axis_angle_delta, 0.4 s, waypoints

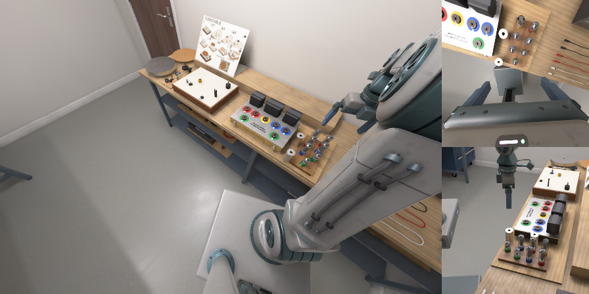R 460 -137 336, 0 0 -100, 0 -100 0, 110. Base. Head 18 58. Camera -9 172 746, 51 17 -85, 31 -95 0

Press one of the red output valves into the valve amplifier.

position: -0.1 0.0 0.0; rotation: 0.20 -0.96 -0.18 0.1
base: 4.9 -0.2 -5.1
